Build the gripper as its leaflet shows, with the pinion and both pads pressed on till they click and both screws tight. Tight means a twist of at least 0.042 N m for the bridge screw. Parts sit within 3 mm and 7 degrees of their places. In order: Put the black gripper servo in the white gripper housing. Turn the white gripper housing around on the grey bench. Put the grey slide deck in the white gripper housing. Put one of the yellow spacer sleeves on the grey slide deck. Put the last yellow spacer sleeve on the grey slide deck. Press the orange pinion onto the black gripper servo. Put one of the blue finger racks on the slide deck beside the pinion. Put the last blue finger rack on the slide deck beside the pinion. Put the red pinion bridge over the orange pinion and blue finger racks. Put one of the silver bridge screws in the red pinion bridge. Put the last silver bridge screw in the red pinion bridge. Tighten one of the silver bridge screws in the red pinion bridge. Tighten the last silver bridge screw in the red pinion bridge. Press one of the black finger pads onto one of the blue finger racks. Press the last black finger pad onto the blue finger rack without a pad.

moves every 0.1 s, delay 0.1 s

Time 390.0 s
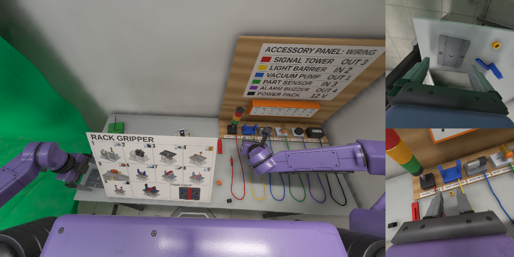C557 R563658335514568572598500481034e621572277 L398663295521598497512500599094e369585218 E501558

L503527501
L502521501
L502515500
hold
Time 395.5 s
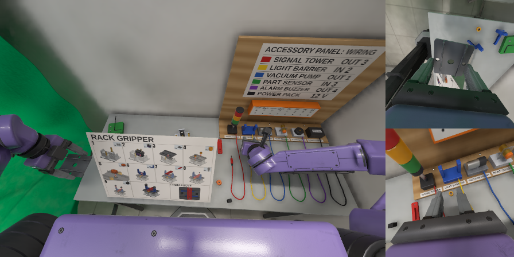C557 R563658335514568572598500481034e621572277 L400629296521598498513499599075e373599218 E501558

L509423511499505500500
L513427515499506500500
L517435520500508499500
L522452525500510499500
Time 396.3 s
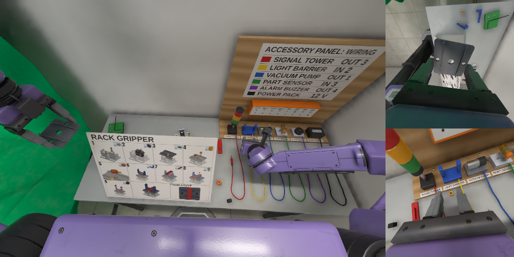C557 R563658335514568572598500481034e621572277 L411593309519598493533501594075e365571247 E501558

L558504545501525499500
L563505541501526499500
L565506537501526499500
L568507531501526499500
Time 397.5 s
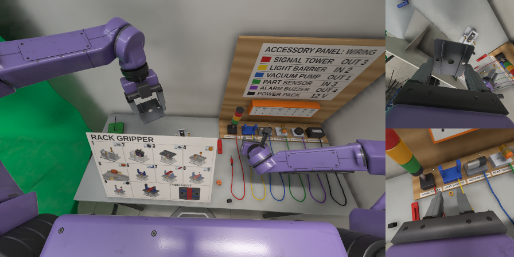C557 R563658335514568572598500481034e621572277 L467605331509598482589501545075e394546292 E501558

L548560493500515499500
L540566493500512499500
L532570493501510499500
L524571494501508499500
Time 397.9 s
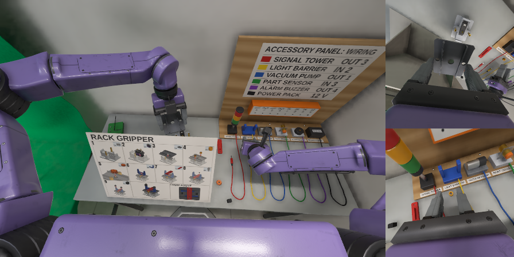C557 R563658335514568572598500481034e621571277 L484624329505598480596501527075e409555305 E501558

L517569496
L510560497501503499500
L505548498
L502532499
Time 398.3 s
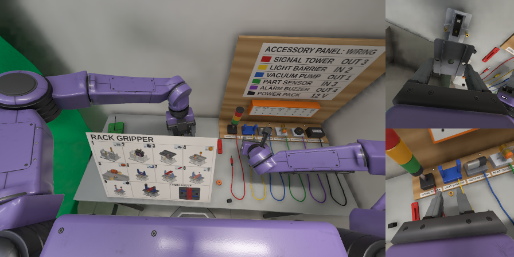C557 R563658335514568572598500481034e621571277 L489642328504598480598500522075e413562308 E501558

L501520500
hold
L500505500
hold
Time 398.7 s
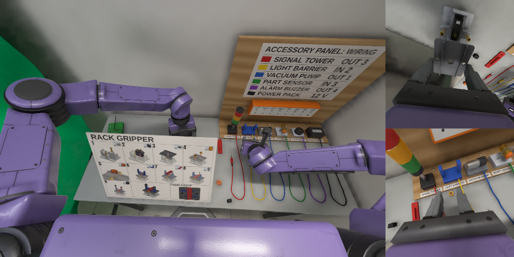C557 R563658335514568572598500481034e621571277 L490650328505598480598499521075e415566309 E501558

hold
hold
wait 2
L498503510500501500500
L496506521
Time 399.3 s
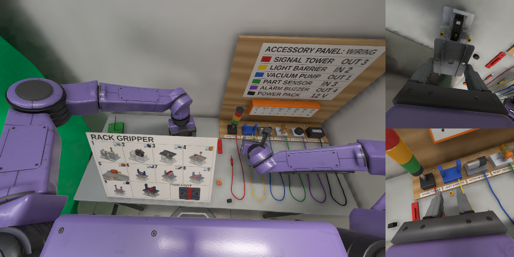C557 R563658335514568572598500481034e621571277 L490651328505598480598499521075e415567309 E501558

L494509530500502500500
L494511532
L495510525
L497509516
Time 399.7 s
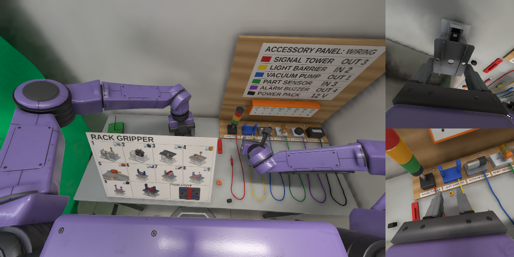C557 R563658335514568572598500481034e621571277 L488653335505598480598500520075e417568310 E501558

L498507508
L499506503
L499507501
L500507500
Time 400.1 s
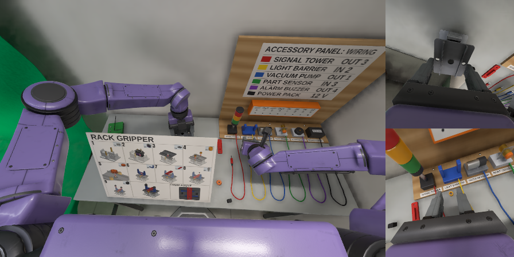C557 R563658335514568572598500481034e621571277 L488656339505598480598499519075e419570310 E501558

L500506500
hold
hold
hold
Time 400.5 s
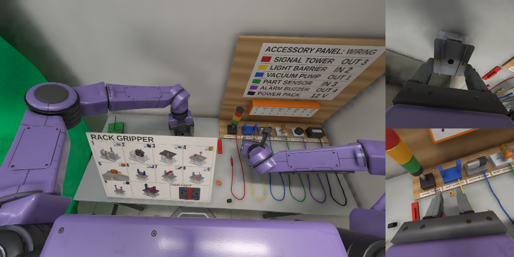C557 R563658335514568572598500481034e621571277 L488658339505598480598499519075e419571310 E501558

hold
L500507500
L500513500
L500514500
L500509500
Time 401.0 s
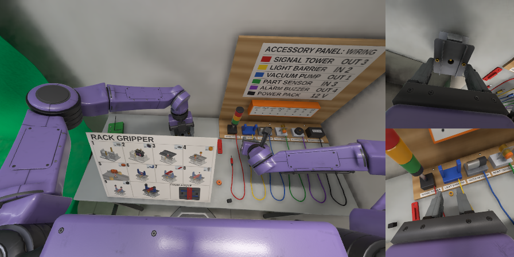C557 R563658335514568572598500481034e621571277 L488660339504598480598499519075e420573311 E501558

hold
hold
hold
L500500499500500500514
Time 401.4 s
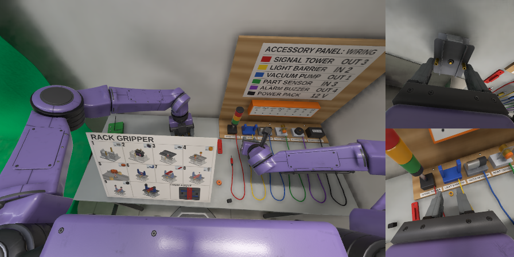C557 R563658335514568572598500481034e621571277 L488662339504598480598499519075e420573311 E501558

L500500500499500500511
hold
L500500500
hold
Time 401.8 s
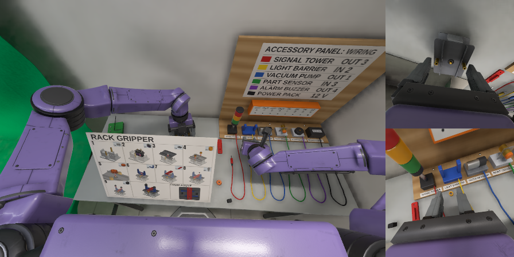C557 R563658335514568572598500481034e621571277 L488662339504598480598500519086e420573311 E501558

hold
R501509506 L499490500
R502518512 L497478500501500500500
R503525517 L487462501504500501500
R503526517 L474452502507500501500
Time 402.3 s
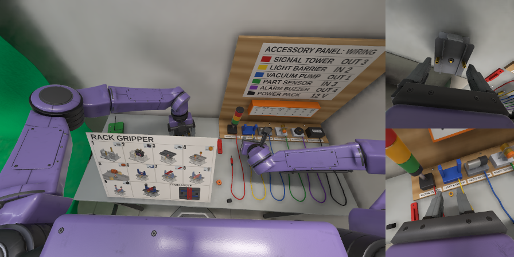C557 R563661337514568572598500481034e619573280 L487658339505598480598499519086e418570310 E501558

R502521513 L459448503511500502500
R501514509 L447449503513500503500
L439452504516500504500
L435456504517500504500
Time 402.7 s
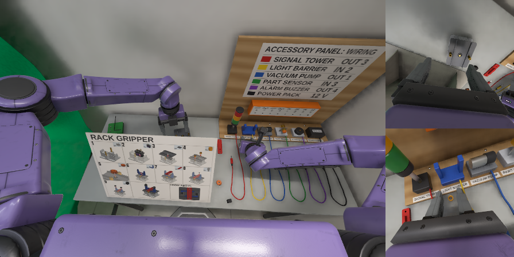C558 R564667341514568572598500481034e617574283 L477645340503599489598499519086e408562306 E501558

L432459504517500504500
R500500500500500500466 L430461504518500504500
L428463504518500504500
L428465504519500504500
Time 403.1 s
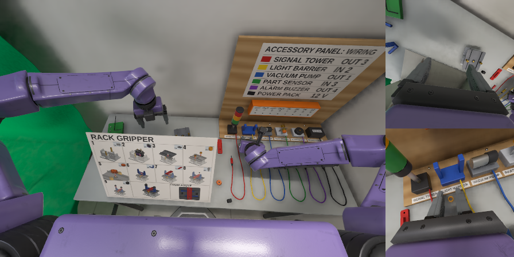C557 R564668342514568572598500481013e616574283 L455630342499599510598499519086e386553288 E501558

L427467504519500504500
L426468505519500505500
L425470505519500505500
L424473505519500505500
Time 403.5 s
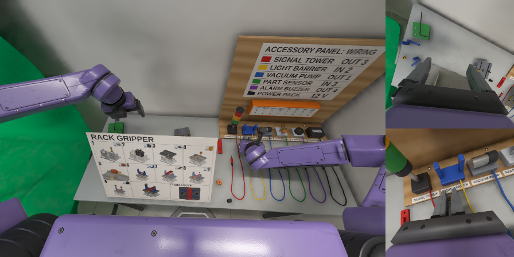C557 R564668342514568572598500481013e616574284 L435621343496596528598499519086e375554273 E501558

L423479505520499505500
L422485505520499505500
L422496504521499505500
L423507504520499505500
